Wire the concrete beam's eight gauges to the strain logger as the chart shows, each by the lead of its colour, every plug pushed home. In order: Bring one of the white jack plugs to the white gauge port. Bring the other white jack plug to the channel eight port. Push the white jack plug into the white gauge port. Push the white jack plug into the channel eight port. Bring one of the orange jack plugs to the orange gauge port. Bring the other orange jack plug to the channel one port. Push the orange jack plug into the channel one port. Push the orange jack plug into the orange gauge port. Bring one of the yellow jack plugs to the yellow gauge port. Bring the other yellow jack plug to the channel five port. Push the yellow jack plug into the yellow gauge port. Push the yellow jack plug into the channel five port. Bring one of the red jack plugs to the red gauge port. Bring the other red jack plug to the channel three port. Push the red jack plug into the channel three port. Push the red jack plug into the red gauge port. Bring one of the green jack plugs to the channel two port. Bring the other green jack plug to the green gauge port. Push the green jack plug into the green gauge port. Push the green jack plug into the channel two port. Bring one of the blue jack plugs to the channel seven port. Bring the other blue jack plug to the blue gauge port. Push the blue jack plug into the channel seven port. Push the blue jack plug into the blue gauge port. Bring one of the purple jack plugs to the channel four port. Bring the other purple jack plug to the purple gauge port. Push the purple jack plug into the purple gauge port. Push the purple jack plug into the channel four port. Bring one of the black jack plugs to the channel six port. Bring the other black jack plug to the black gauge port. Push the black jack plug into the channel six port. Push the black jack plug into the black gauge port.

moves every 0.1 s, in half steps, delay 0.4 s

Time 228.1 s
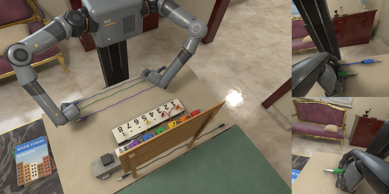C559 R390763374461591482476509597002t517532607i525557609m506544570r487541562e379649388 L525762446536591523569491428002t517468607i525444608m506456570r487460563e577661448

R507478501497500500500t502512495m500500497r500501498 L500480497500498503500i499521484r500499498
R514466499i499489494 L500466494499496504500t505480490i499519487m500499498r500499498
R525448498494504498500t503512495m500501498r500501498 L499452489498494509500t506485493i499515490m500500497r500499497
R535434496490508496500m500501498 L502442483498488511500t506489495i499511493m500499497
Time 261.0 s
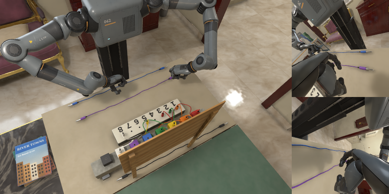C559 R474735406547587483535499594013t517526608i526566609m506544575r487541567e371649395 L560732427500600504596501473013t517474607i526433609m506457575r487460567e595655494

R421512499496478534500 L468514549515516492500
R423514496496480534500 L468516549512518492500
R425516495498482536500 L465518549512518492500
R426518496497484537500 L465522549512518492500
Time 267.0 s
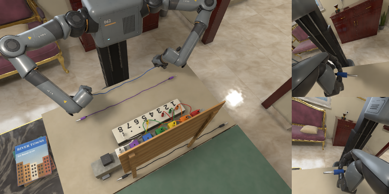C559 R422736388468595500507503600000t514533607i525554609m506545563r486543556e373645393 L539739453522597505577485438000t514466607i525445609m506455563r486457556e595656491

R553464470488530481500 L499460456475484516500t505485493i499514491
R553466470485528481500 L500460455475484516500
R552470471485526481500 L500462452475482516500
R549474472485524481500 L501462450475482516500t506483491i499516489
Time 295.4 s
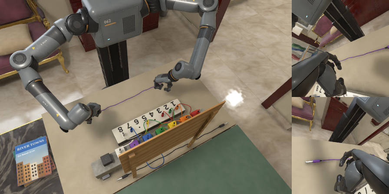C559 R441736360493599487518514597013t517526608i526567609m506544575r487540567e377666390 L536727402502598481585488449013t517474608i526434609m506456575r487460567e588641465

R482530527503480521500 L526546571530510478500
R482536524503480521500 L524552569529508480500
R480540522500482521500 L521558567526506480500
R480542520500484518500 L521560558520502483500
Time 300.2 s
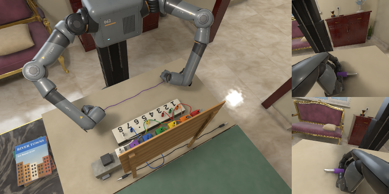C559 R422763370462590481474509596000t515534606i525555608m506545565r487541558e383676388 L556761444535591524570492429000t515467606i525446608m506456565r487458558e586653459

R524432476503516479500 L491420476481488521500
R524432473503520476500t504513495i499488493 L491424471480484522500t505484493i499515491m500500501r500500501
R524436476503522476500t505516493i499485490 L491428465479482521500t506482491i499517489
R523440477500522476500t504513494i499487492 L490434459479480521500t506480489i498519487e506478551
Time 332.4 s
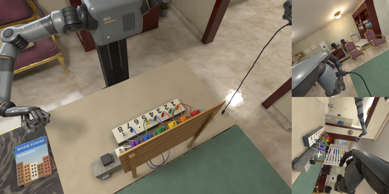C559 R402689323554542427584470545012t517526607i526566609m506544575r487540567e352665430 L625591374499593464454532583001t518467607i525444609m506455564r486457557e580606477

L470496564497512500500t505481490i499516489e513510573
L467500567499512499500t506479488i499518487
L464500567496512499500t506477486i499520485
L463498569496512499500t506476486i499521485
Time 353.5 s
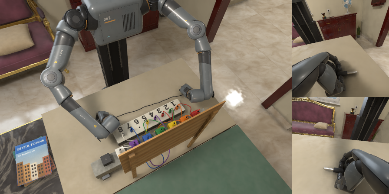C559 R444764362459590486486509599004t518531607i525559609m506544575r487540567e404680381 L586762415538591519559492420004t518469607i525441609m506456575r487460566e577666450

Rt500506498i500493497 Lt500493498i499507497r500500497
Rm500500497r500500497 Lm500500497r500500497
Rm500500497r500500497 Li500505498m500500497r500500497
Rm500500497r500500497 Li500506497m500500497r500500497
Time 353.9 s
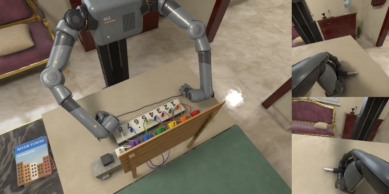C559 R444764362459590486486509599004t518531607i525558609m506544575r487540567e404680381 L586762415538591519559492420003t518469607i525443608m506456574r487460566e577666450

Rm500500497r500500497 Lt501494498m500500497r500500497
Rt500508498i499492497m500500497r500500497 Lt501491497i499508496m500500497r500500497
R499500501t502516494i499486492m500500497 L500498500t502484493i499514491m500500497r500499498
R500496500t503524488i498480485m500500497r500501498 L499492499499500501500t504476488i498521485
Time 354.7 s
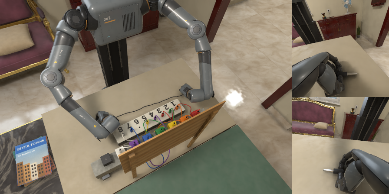C559 R443764362459590486486509599000t516533607i525555608m506544566r487541559e403680381 L586762415538591518559492420000t515467607i525445608m506456566r487459559e578665450

R509444484506510476500t505511496i499489494 L467444498477488514500t506485493i499514491r500499499
R507446483505512473500r500501499 L466448496474486517500t505487494i499512492r500499500
R503450484507514471500t506513495i499488493 L467452495473484519500t506485493i499515491
R499454483507514471500t505512495i499489493 L468456493473484519500t506482491i499517489
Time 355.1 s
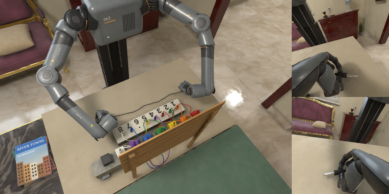C559 R445755360467594489490508599000t513534607i525554609m506545563r486542557e399676381 L581753415532594511563487423000t514467607i525446609m506456563r487458556e584655456

R497456482505514470500t506514493i499487491m500500501r500500501 L470460492471484520500t507480490i499518487
R496458480505516470500i499487492 L471462490471484520500
R493456481507518471500t505512494i499489493 L470460489473482519500
R492456482505518473500t505512495 L468460488474482520500t507478488i498520485
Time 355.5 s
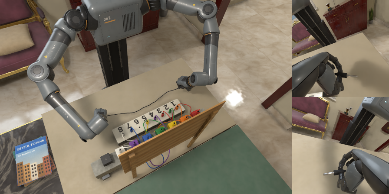C559 R447744357487599496501504600000t514533607i525554609m506545563r486543556e391671383 L573742413520598494573481434000t514467607i525446609m506455563r486457556e590648469

R492456479504518474500 L468462485474482520500t507476486i498522483
R490456481504520474500 L468462482474482520500
R489454479503520473500 L466462481474480520500
R489454479501520474500t505515493i499487491 L465460479474480520500t510477487
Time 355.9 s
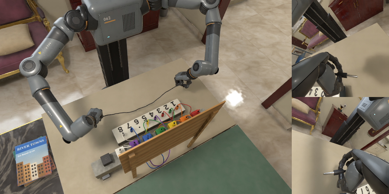C559 R447736353506600501513498599000t514533607i525554609m506545563r486543557e385669385 L567734410509597478582480447000t514466607i525446609m506455563r486457556e593645479

R487456478503522476500t505514493i499487492 L463460478476478518500
R489456477503524476500t504512495i499489494 L462462477476478518500
R487456475500524476500t505513494i499488493 L462462474476478518500
R486456477499524477500 L463462472477478520500
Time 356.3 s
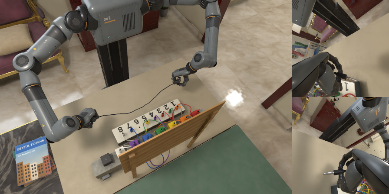C559 R445726348526596501527492596000t514533607i525554609m506545563r486543557e379666389 L559725405500592460591484463000t511465606i525446609m506455563r486457556e594644489

R486456477497526479500t505512495i499489493 L461460471477476520500
R487456475497526479500 L460460470477474517500
R487456475494526479500 L458460466477474517500
R487458472493526481500 L458462463477474517500
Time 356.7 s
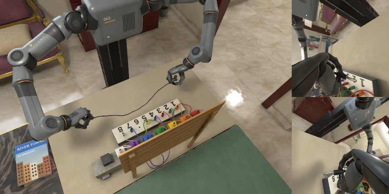C559 R443714342545589495544484588000t514533607i525554609m506545563r486543557e372663395 L550715398496582442598493484000t511465607i525446609m506455563r486457556e594643498

R487460472493526481500t505513494i499488492 L457462462478474515500
R490460472493526481500 L456462459480472514500
R491462471492526482500t504512494i499489493 L458462454480472514500
R491464471489526482500t505515493i499487492 L457460452479470511500
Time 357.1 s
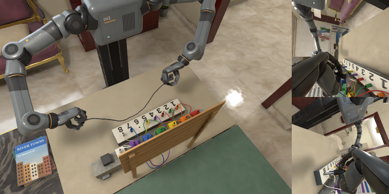C559 R440705336555581481558479579000t514533607i525554609m506545563r486543557e366659401 L541706390499571429600505504000t511465607i525446609m506455563r486457556e594645501

R494464468486526482500t504512495i499489494 L456462447481470510500t512477487i499522482m500500501
R495466466486526482500t505513494i499488492 L457464443479468508500e496536438
R498470463485526484500 L461468439481468507500e493538430
R502476462484524485500t505516493i499486491 L466472435482468505500
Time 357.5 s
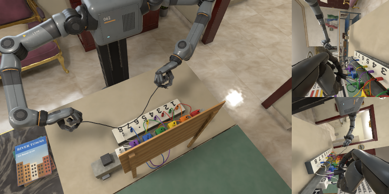C559 R438697330560573467568475569000t514533607i525554609m506545563r486543557e363657405 L533699382507561421597516521000t511465607i525446609m506455563r486457556e595649498

R508480461482524484500t505513494i499488493 L473478431482468503500
R510484461482524484500t505516493i499486491 L477488429483468501500
R516494464481524486500t505513494i499488492m500500499r500500499 L479506433484472500500
R523502465481522488500t506515493i499486491 L477524442489478498500
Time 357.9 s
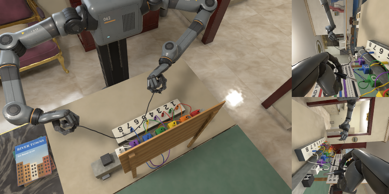C559 R437689321560561448578472557000t514533607i525554609m506545563r486543557e360657410 L525691369523551417588525540000t511465607i525446609m506455564r486457556e594655486

R534514468482518490500t506518491i499484489 L470544455491484498500e457552440
R544528472487512494500t507520489i499482487 L463560467494490498500e454550449
R552540477491508495500t507522488i498480485m500500501r500500501 L456574477e455554463
R560548481t508524486i499478483 L454580486t512481489i499519484m500500499e457554473
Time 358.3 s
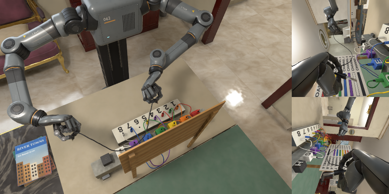C559 R440687311554545429584471545000t513534607i525554609m506545563r486543556e360667412 L521690353543542420576532557000t511465607i525446609m506455564r486457556e586667464

R561554485 L458580493t511485492i499516488m500500498r500499499e461550481
R556556488 L469574496t510489495i499512491e465544488
R550556488 L476572500i499512492e470540495
R543554490 L482570503m500500501e473536500
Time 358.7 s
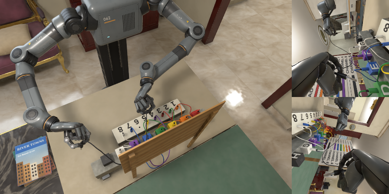C559 R452694305551538422586470541000t512534607i525554609m506545563r486543556e366678408 L512706347547539421573533560000t511465607i525446609m506455563r486457556e576679456

R534548492 L486562504r500501501e477528501
R527542494500502500500t510521488i499480484 L489554504e482522500
R518528497t509517492i499483488m500500499r500500499 L493538505
R511518499t508513494i499487491m500500498r500501498 L495524503
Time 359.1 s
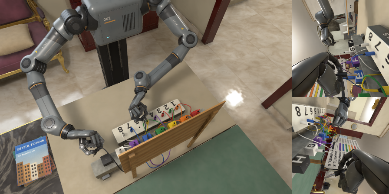C559 R463706302551538423586470542000t511535607i525554609m506545564r486543557e375686403 L507722347547539421573532560001t516467608i525446610m506455562r486456555e569688454

R504508498t508510496i499489493r500500499
Rm500500499 L499502501
Rt507511495m500500501
R501498501
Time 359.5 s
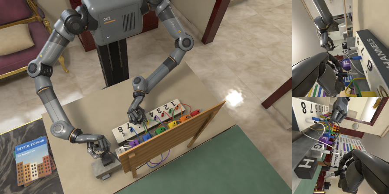C559 R468713301550538422586470541000t512535607i525554609m506545563r486543556e379690402 L505731347547539421574533559001t516468608i525446610m506455563r486457556e566692454

hold
hold
R500500500503500497500 L500500500499500501500t504487494i499512492
R499502501504500493500 L500502500497500500500
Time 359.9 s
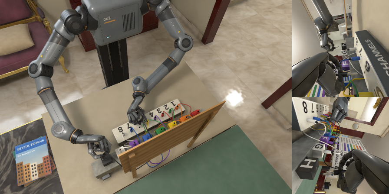C559 R468714301550538422586470541000t514533608i525554609m506545562r486543555e379691402 L505731347547539421574533559001t516468608i525446610m506455563r486457556e566692454

R497504500506500490500 L500506500
R497508500509500487500 L499506501497500500500
R499508501510500482500 L499506501
R499510501510500482500 L500508500497500500500
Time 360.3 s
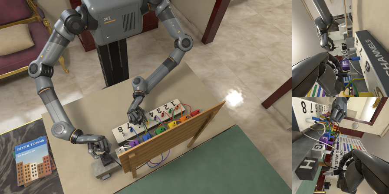C559 R468714301551538423585468541000t514533608i525554609m506545563r486543555e380691402 L505731347546539420573533559001t516468608i525446609m506455563r486457556e566692454

R499508501510500482500 L500508500496500499500
R497508500510500485500 L499506501
R499506501508500488500 L499504501499500499500
R500502500505500491500
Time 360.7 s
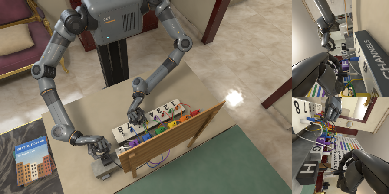C559 R468715302556537426580454538000t514533608i525554609m506545563r486543555e382695403 L505733347546537420573534558001t516468608i525446609m506455563r486457556e565693455

R500502500 Lt503487494
L500500500
hold
hold
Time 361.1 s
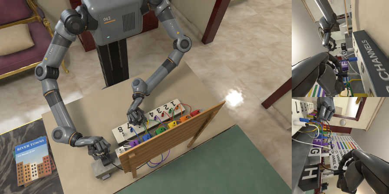C559 R468717302560536428576445535000t514533608i525554609m506545563r486543555e384698404 L504734348547535419574535558001t516468608i525446609m506455563r486457556e564694455

R501500501499500501500 L500500500499500501500
R501502501496500504500 L500502500
R501506501493500505500 L500506500
R501508501493500505500 L499510501
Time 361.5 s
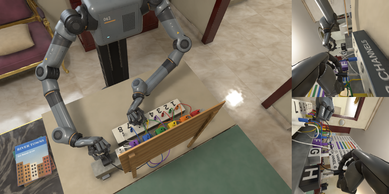C559 R468717302560536428575444535000t514533608i525554609m506545563r486543555e385698404 L504734347547536419574535558001t515467608i525446609m506455563r486457556e564694455

R500514500 L499514501
R500518500499500501500 L501516501
R500518500 L501518501499500501500
R500516500 L500518500
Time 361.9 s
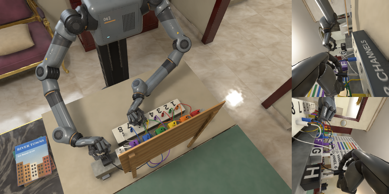C559 R468718302559535427577448537000t514533608i525554609m506545563r486543555e385698404 L504735347547535419574536558001t515467608i525446609m506455563r486457556e564694455

R500516500 L500518500500500503500t503487494
R500518500t505514494i499488492r500500501 L500518500499500504500t504485493i499513491
R499518499t506516492i499486490 L503518500t505483492i499515490
R500516497t506518490i499484488 L501518499t506481491i499517488
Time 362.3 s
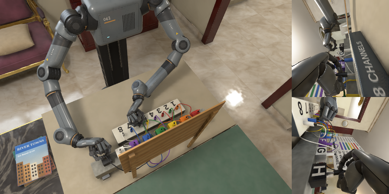C559 R468721302558535427577449537000t514533608i525554609m506545563r486543555e386699404 L504738348546535419573536557001t515467608i525446609m506455563r486457556e563695455

R500512497t507520489i499482486 L501512499500500500500t506479489i499519486
R499510499t508522488i499480485 Lt507477487i499521484
Rt508524487i498478483 Lt507475486i498523482
hold
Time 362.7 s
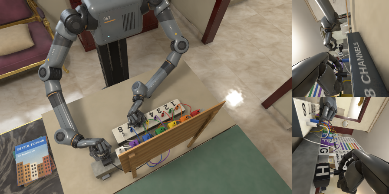C559 R468724302559534427577449538000t513534607i525554609m506545563r486543556e387700404 L504741348546535418572539557000t514467607i525446609m506455563r486457556e561697455

hold
Ri498478482 Lt508476485
hold
Rt507517491i499482487 Lt508476486
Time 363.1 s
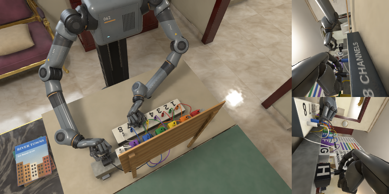C559 R468724302559534427577449538000t512535607i525554609m506545563r486543556e387700404 L504741348546535418572539557000t513465607i525445610m506455563r486457556e561697455

Rt502506497i499493496 L500506500t507482490i499517487m500501503r500501502
R499506499t500499500i500500501 L500504500t505495497i500503495m500500506r500501505
Rt500499500i500501500 L501502499t504504500i501493499m500501509r500502509
R500502497t501498500i500502500 L501498499t504505500i501492499m500500506r500501508
R500498497499500504500t501498500i500502499 L501492499504502498500t504505501i501492501m500500505e510486495
R500492497498498509500t502495500i501507499m500499502r500499502 L503482497507504498500t502504501i500496501m500500504r500500502
R501486499495494512500t504494500i501508499m500499506r500499505 L503476497511506496500t500501500i500499500
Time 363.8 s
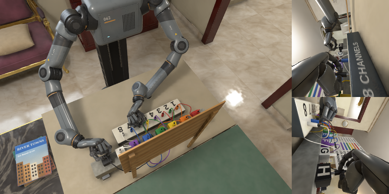C559 R468724302559535427577449537001t511533607i525556610m506545563r486543556e387700404 L504741348546535418572539557001t515466607i525443608m506456569r487459561e561697455

R503484500494490516500t504497500m500498507r500499505 L504474498514506496500t499496500i500503500
R501484499494490519500t503501500i500502500m500499507r500499505 L504480498511506496500t499495500i499505500
R501484499494492519500t502502500i500497500m500500507r500498506 L503490500i500505500
R503486497494492516500t501504500i499495500 Lt500497500i500505500
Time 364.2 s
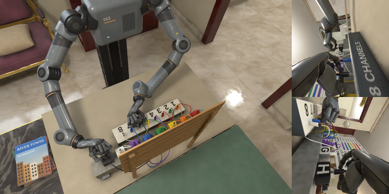C559 R468723302558537427579454540008t513528607i525562609m506544565r487542559e386698403 L505738347544539419575534557009t518472608i526436609m506456575r487459566e564694454

R501490499495492512500t501504500 Li500505500
R499492499496496507500i500495500 Lt500498500i500505500
R500498500i499495500 L500502500t500497500i500505500
Rt500502500i499495500 L500506500t500496500i500505500
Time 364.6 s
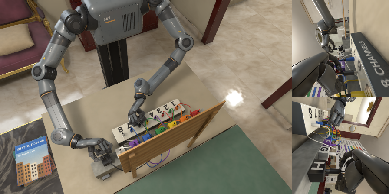C559 R468720301558541429582467547007t517530607i525562609m506544574r487540566e383691399 L505736347542542420577530557002t517467608i525441609m506456575r487460566e567691454

Rt500503500i500495500 L500510500t500496500i500501500
Rt500503500i500495500 L500516500t501498498i500503498m500500499
R500502500t500504500 L500522500t501495497i499506496m500500497r500500498
R500506500t500501500i500498499 L500524500t501493496i499508495r500500497
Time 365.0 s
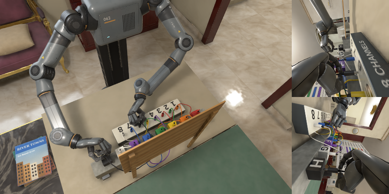C559 R468719301557541429582471549000t517533607i525556609m506544575r487540566e383689398 L505736347543542420577531557000t517464608i524447610m506456575r487460566e566691454

R500512500t501504498i500496497m500500498r500500498 L501528501m500500497
R500518497501500501500t501507497i499493496m500500497r500500497 L503530503m500500497r500500497
R501526496m500500497 L503530503t503494498m500500497r500500497
R500532494m500500497r500500497 L501524499m500500497
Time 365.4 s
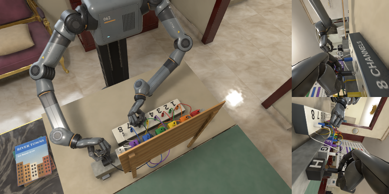C559 R468719301558541429582471549000t517535608i524553610m506544575r487540566e383690398 L505738347543542420576531557000t516463607i524447609m506456573r487459565e565692454

R498538496m500500497r500500497 Lm500500497r500500497
R497534497m500500497r500500497
R498530496m500500497r500500497 Lm500500497r500499497
hold
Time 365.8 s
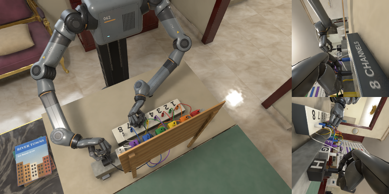C559 R469721301558541430582470550000t515537607i524553609m506544572r487540563e384691398 L505740347543542420576531557000t516462607i525446609m506456569r487459561e564694454

Rm500500497r500501497 Lm500500497r500499498
hold
Rm500500497
Rr500501499
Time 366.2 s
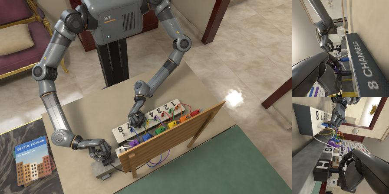C559 R469723301558541430582470550000t515537607i524553609m506544568r487540559e385692398 L505741347543542420576531557000t516462607i525446609m506456566r487459558e564694454

R497518497 L500510500
R497514497m500501499r500501499 L500508500
R497510497 L500504500
R499506499r500501500 L500500500t502495498m500499500r500499500
R500502497t503501499i500498497m500500502r500500502 L500496500t502499499i500503498m500500502r500500502
R499498499t502494502i501507499m500500506r500498506 L500492503t501506500i500494499m500500506r500501505
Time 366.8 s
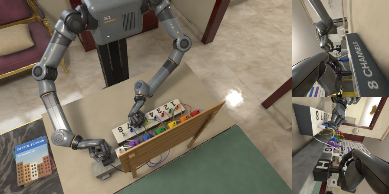C559 R468723301558541430582470550000t515537607i524553609m506544564r487542557e385691398 L505741347543542420576531557000t516462607i525446609m506456564r487458557e564694454

R497496500t501490502i501513500m500499510r500499507 L498490509t501510501i501488500m500502509r500502507
R497494503t500490502i501513500 L493486517t500510501i501487500m500501508r500502507
R494492510t500494500i501508500m500500505r500499505 L488482535i501492500m500500505r500501505e513494509
R488490519t500498499i500502500m500500502 L487476550t500503500r500500503
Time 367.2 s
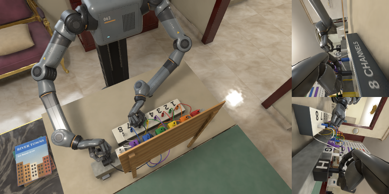C559 R468723301558542430582470549000t516536607i524553609m506545564r486543557e384691398 L505740347542542420576531557000t516463607i525446609m506455564r487458557e565694455

R479486530 L493468566
R473482540 L500462578
R469478553 L515458586e547480550
R466474563500498500500 L531460589e552470556
